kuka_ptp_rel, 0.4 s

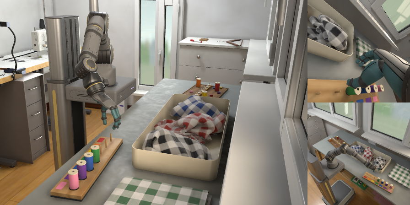R joints 66 43 -6 80 54 39 -81, 326 -496 144, 5 -2 -100, 89 -46 5, 47, tips 13 9 105, 21 69 105, 6 69 105. Torso joints 553. Base. Camera 774 -1443 580, -28 91 -32, 95 30 2

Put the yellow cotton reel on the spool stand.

PTP_REL {A1 -3.50, A2 -9.26, A3 5.96, A4 14.61, A5 1.41, A6 -3.30, A7 -7.24}
